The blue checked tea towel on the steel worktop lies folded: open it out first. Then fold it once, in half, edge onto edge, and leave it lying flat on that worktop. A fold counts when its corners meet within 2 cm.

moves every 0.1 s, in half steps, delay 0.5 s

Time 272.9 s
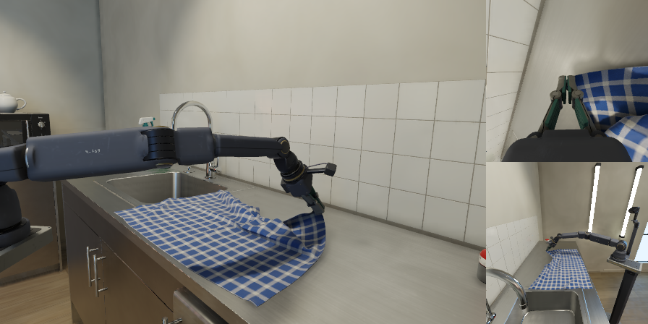C509 R554570468557576532476553418002e461522406

R527492473521524492500
R525492472522524493500
R525494469524524495500
R527496467524524495500
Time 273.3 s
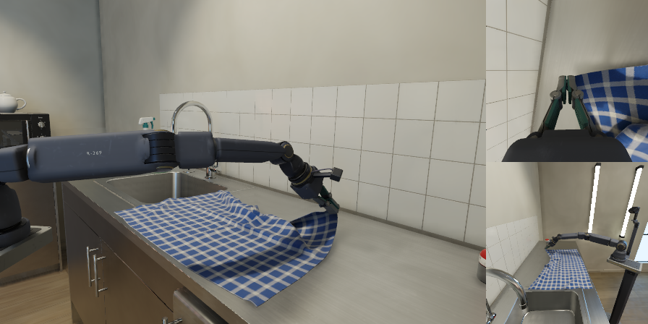C509 R563568462569567528462566435002e461524408

R525500463525522496500
R522500461525522496500
R516500461521520497500
R512500465516516501500
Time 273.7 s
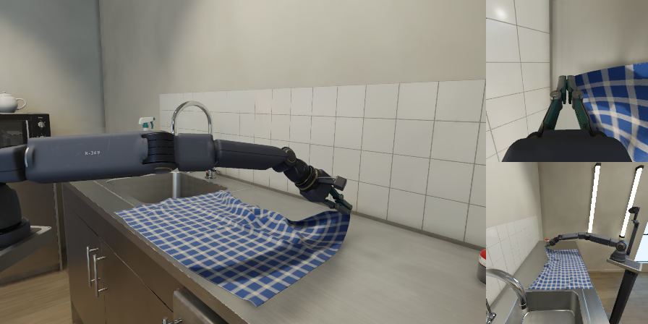C509 R569566456578558525456578455002e461524405

R507500480
R503502494503502500500
hold
hold
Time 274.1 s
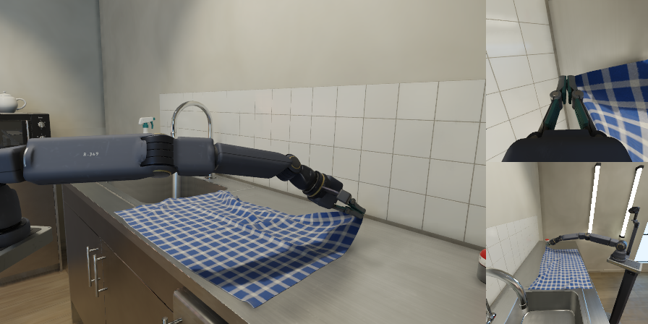C509 R574566448583551521453585478002e461525402

hold
hold
hold
R503514506503502494500
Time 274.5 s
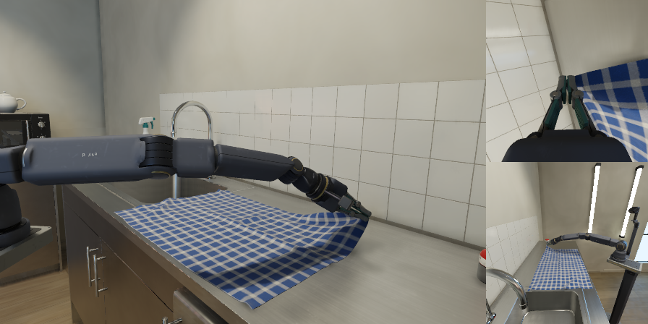C509 R576566444584550520452586486002e461526401

R506530511508502488500
R505538515509500487500
R504534514508500485500e501542501
R503528511507500490500e500544500
R503520506505500491500
R502510504
hold
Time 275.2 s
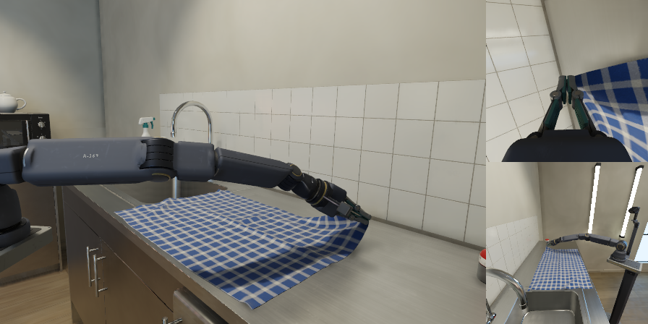C509 R576569445586546520455589488002e462528402

hold
hold
R501500499500500500527
hold
